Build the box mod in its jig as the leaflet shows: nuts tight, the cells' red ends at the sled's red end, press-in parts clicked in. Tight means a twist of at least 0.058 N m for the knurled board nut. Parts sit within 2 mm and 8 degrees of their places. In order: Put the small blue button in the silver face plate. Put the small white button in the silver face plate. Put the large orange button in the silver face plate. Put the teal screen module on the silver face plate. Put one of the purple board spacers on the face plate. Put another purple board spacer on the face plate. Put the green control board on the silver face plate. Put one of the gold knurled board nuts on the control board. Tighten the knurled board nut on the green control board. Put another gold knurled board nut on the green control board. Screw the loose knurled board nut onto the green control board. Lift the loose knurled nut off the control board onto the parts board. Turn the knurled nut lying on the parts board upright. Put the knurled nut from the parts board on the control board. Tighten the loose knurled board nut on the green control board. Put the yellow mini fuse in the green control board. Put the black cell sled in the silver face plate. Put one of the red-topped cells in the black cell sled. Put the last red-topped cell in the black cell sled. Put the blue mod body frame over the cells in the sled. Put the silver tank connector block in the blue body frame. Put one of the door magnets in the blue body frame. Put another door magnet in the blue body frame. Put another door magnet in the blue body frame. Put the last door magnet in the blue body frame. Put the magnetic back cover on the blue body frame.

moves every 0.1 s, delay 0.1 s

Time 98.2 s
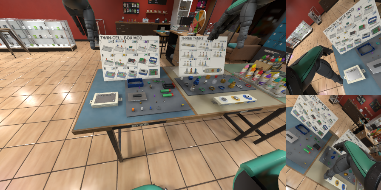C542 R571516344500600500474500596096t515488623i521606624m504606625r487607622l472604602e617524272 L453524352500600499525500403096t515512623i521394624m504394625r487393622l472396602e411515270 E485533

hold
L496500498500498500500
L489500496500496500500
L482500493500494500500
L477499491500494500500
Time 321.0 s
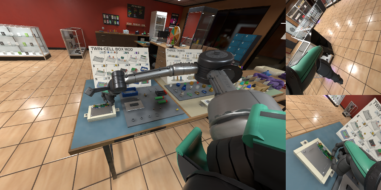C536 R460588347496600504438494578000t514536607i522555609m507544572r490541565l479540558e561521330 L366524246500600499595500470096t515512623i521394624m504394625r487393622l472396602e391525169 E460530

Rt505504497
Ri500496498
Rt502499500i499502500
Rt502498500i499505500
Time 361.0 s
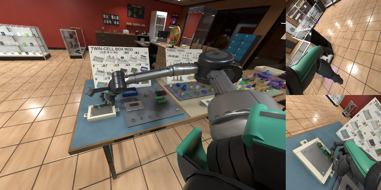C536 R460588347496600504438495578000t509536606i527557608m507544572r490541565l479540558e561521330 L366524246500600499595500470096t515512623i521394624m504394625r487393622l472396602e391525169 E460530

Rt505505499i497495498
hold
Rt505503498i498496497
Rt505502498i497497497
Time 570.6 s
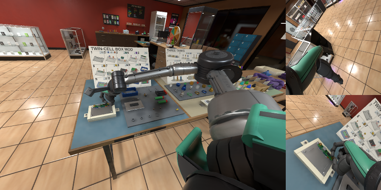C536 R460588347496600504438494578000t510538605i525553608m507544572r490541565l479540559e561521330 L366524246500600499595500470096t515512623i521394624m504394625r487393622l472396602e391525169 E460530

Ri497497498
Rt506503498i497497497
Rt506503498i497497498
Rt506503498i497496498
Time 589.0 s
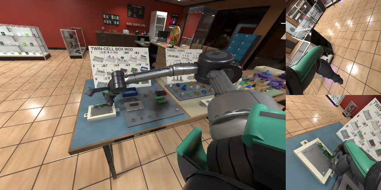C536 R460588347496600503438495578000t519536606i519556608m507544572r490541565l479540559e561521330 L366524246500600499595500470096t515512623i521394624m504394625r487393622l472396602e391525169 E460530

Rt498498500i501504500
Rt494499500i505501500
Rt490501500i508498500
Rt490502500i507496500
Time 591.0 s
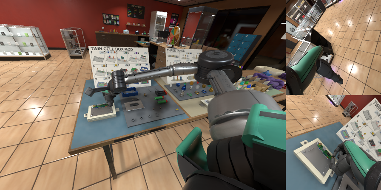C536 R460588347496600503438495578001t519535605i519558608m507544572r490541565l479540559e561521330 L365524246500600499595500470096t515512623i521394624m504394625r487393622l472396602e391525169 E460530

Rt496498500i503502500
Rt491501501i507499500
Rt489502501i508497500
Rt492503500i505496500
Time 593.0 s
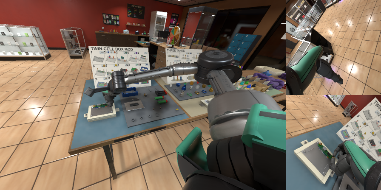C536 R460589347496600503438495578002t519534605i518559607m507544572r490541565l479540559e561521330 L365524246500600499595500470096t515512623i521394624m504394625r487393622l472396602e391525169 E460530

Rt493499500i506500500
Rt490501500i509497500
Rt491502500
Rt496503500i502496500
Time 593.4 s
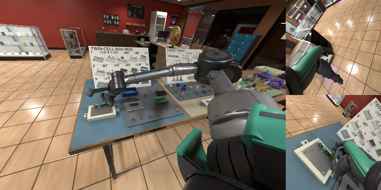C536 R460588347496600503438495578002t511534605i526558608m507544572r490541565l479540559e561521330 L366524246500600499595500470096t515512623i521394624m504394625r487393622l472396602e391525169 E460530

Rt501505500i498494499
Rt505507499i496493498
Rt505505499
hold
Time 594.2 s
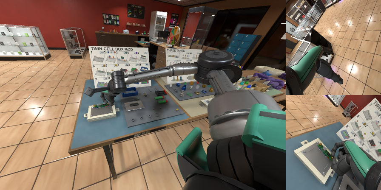C536 R460588347496600504438494578000t513537606i523554608m507544572r490541565l479540559e561521330 L365524246500600499595500470096t515512623i521394624m504394625r487393622l472396602e391525169 E460530

Ri497496497
Rt505504497
Rt505504498
Rt503500500i499501500
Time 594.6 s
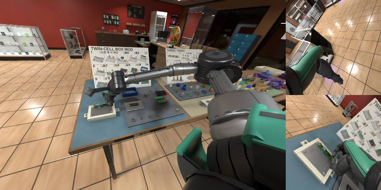C536 R460588347496600503438494578000t517536605i519555608m507544572r490541565l479540559e561521330 L366524246500600499595500470096t515512623i521394624m504394625r487393622l472396602e391525169 E460530

Rt503499500i499503500
Rt502497500i499505500
Rt499498500i500504500
Rt494499500i504502500
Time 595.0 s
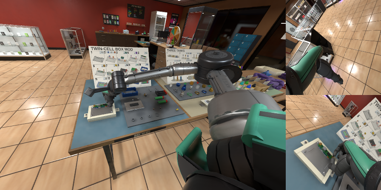C536 R460589347496600503438495578004t519534605i518560608m507544572r490541565l479540559e561521330 L365524246500600499595500470096t515512623i521394624m504394625r487393622l472396602e391525169 E460530

Rt491501500i508498500
Rt490502500i508496500
Rt494502500i505496499
Rt499504500i500495499
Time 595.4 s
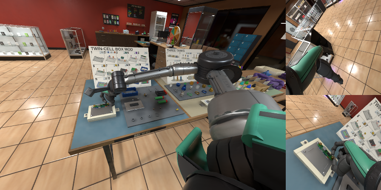C536 R460588347496600504438494578001t509535605i527558608m507544572r490541565l479540559e561521330 L366524246500600499595500470096t515512623i521394624m504394625r487393622l472396602e391525169 E460530

Rt504506499i497493498
Rt505506499i495492498
Rt504503499i497496499
Rt504503499
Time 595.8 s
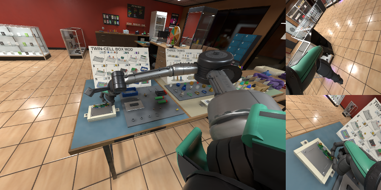C536 R460588347496600504438494578000t510538606i525553608m507544572r490541565l479540559e561521330 L366524246500600499595500470096t515512623i521394624m504394625r487393622l472396602e391525169 E460530

Rt505503498i497497497
Rt506503498
Rt506503498i496497498
Rt506503498i497496498
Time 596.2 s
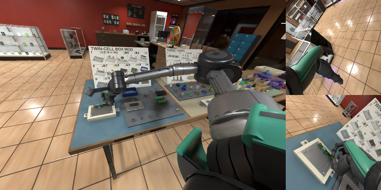C536 R460588347496600503438495578000t513537606i523555608m507544572r490541565l479540559e561521330 L365524246500600499595500470096t515512623i521394624m504394625r487393622l472396602e391525169 E460530

Rt506504498
Ri499496498
hold
Rt503499499i499502500
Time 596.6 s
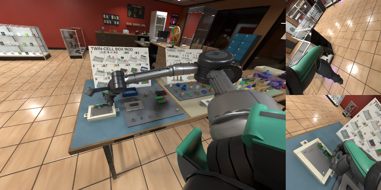C536 R460588347496600503438495578000t517536606i519556608m507544572r490541565l479540559e561521330 L366524246500600499595500470096t515512623i521394624m504394625r487393622l472396602e391525169 E460530

Rt503497499i499505500
Rt501497499
Rt496498500i502503500
Rt492500500i507499499
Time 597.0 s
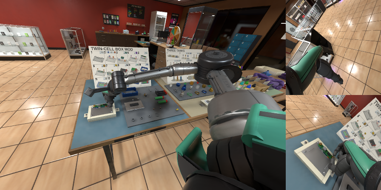C536 R460589347496600503438495578004t518534605i519560608m507544572r490541565l479540559e561521330 L365524246500600499595500470096t515512623i521394624m504394625r487393622l472396602e391525169 E460530

Rt490501500i509497499
Rt492502500i506496499
Rt497503500i502495500
Rt502506499i498494499
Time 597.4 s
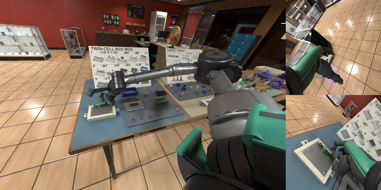C536 R460588347496600503438495578000t508535605i527556607m507544572r490541565l479540559e561521330 L365524246500600499595500470096t515512623i521394624m504394625r487393622l472396602e391525169 E460530

Rt505507499i496493499
Rt505504500
Rt504503499
Rt505503498i497497497
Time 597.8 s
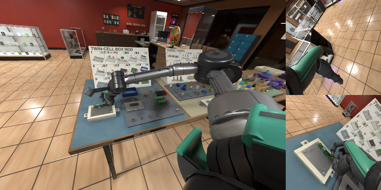C536 R460588347495600504438494578000t511538606i525553608m507544572r490541565l479540559e561521330 L366524246500600499595500470096t515512623i521394624m504394625r487393622l472396602e391525169 E460530

Rt505503498i496497497
Rt506503498i496497497
Rt506503498i497496498
Rt505504498i497496498
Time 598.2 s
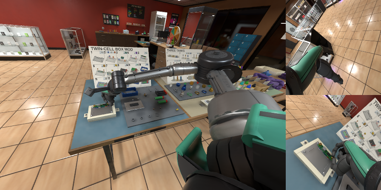C536 R460588347496600503438494578000t514537606i522555608m507544572r490541565l479540559e561521330 L366524246500600499595500470096t515512623i521394624m504394625r487393622l472396602e391525169 E460530

Rt505504498
Rt505504498
Rt503499500i500501500
Rt503498499i500504500
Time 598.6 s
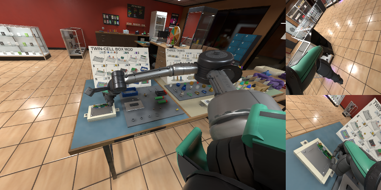C536 R460588347495600504438494578000t518536606i519556608m507544572r490541565l479540559e561521330 L366524246500600499595500470096t515512623i521394624m504394625r487393622l472396602e391525169 E460530

Rt502497500i499505500
Rt499498500i501504500
Rt494499500i505501500
Rt490501500i508498500
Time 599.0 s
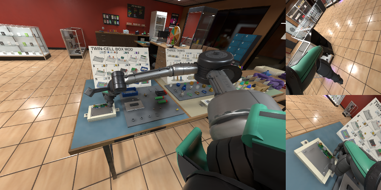C536 R460589347496600503438495578004t519534606i519560608m507544572r490541565l479540559e561521330 L365524246500600499595500470096t515512623i521394624m504394625r487393622l472396602e391525169 E460530

Rt490502500i508496500
Rt495503500i504495499
Rt500505499i499494498
Rt504506499i496492498
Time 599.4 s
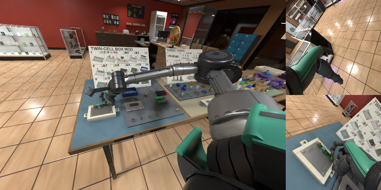C536 R460589348496600503438495578000t509537605i528556608m507544572r490541565l479540559e561521330 L366524246500600499595500470096t515512623i521394624m504394625r487393622l472396602e391525169 E460530

Rt505505499i495493498
hold
Rt505502499i497497498
hold
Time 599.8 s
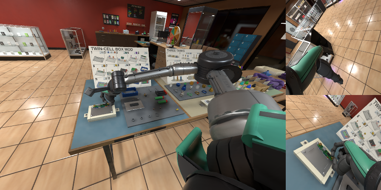C536 R460588347496600504438494578000t511538606i524554608m507544572r490541565l479540559e561521330 L366524246500600499595500470096t515512623i521394624m504394625r487393622l472396602e391525169 E460530

Rt506502498i497497497
Rt507503498i497497498
Rt507503498i496497498
Rt507504498
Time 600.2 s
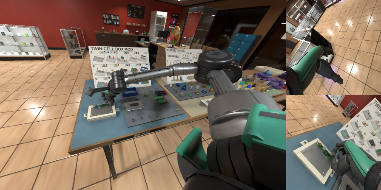C536 R460588347496600504438494578000t514536606i521555608m507544572r490541565l479540559e561521330 L366524246500600499595500470096t515512623i521394624m504394625r487393622l472396602e391525169 E460530

hold
Rt503499499i499500500
Ri500502500
Rt502497500i499505500
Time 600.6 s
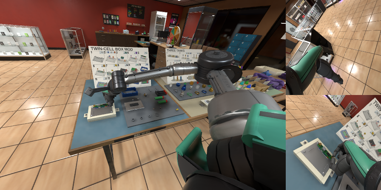C536 R460588347495600503438494578000t519536605i519556608m507544572r490541565l479540559e561521330 L365524246500600499595500470096t515512623i521394624m504394625r487393622l472396602e391525169 E460530

Rt500497500i500504500
Rt496498500i504502500
Rt491500500i507499500
Rt490502500i509497499
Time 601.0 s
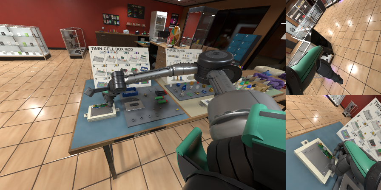C536 R460588347496600503438495578004t517533605i521560608m507544572r490541565l479540559e561521330 L366524246500600499595500470096t515512623i521394624m504394625r487393622l472396602e391525169 E460530

Rt493503500i505496499
Rt498504500i501495499
Rt503506499i497493499
Rt505506499i496493499
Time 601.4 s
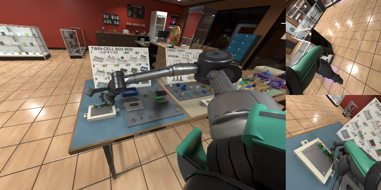C536 R460588347496600503438495578000t509537605i527555607m507544572r490541565l479540559e561521330 L365524246500600499595500470096t515512623i521394624m504394625r487393622l472396602e391525169 E460530

Ri497496499
Rt505503499i497497498
Rt505503498
Rt506503498i497497498
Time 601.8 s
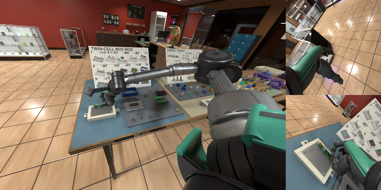C536 R460588347495600504438494578000t512538606i524554608m507544572r490541565l479540559e561521330 L366524246500600499595500470096t515512623i521394624m504394625r487393622l472396602e391525169 E460530

Ri496497497
Rt506503497
Ri497496497
Rt505504498
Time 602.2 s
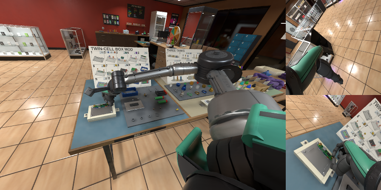C536 R460588347496600504438494578000t515536606i521556608m507544572r490541565l479540559e561521330 L365524246500600499595500470096t515512623i521394624m504394625r487393622l472396602e391525169 E460530

Ri499496498
Rt503499500i500501500
Rt503498499i499504500
Rt502497499i499505500
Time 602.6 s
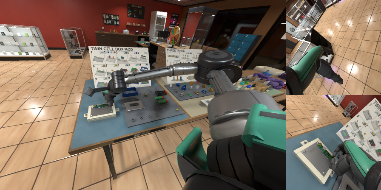C536 R460588347496600503438495578000t519535605i519557607m507544572r490541565l479540559e561521330 L365524246500600499595500470096t515512623i521394624m504394625r487393622l472396602e391525169 E460530

Rt498498500i502504500
Rt493499500i506500500
Rt490501501i509497500
Rt491502500i507496500
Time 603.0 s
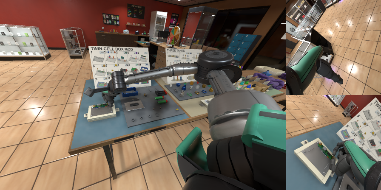C536 R460589347496600503438495578004t515533605i523560608m507544572r490541565l479540559e561521330 L366524246500600499595500470096t515512623i521394624m504394625r487393622l472396602e391525169 E460530

Rt496503500i503495499
Rt501505499i498494499
Rt504507499i495493498
Rt505505500
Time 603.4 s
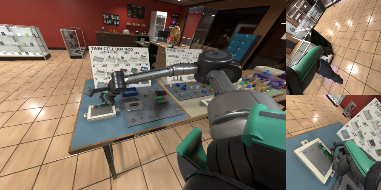C536 R460588347496600503438494578000t510538605i525553607m507544572r490541565l479540559e561521330 L366524246500600499595500470096t515512623i521394624m504394625r487393622l472396602e391525169 E460530

hold
Rt505503499i498497498
Rt505503498i497497498
Rt506503498
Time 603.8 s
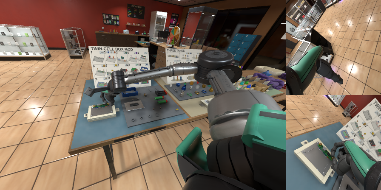C536 R460588347496600504438494578000t512537606i524554608m507544572r490541565l479540559e561521330 L366524246500600499595500470096t515512623i521394624m504394625r487393622l472396602e391525169 E460530

Rt506503497i497497497
Rt506504497i497496497
Rt505504497
Ri499496498
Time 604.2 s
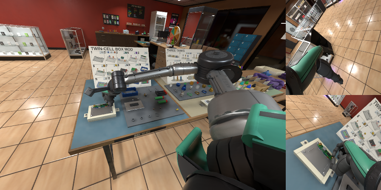C536 R460588347496600503438495578000t517536606i520556608m507544572r490541565l479540559e561521330 L366524246500600499595500470096t515512623i521394624m504394625r487393622l472396602e391525169 E460530

Rt502500500i499500500
Rt502498500i499503500
Rt502497500i499505500
Rt499497500i500504500
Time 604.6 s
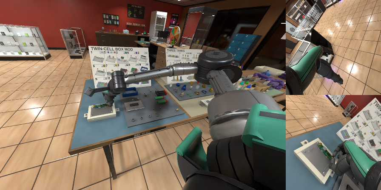C536 R460588347496600503438495578001t519535605i518557608m507544572r490541565l479540559e561521330 L365524246500600499595500470096t515512623i521394624m504394625r487393622l472396602e391525169 E460530

Rt494499500i504502500
Rt490501500i508498500
Rt490502500i508496500
Rt495503500i505496500
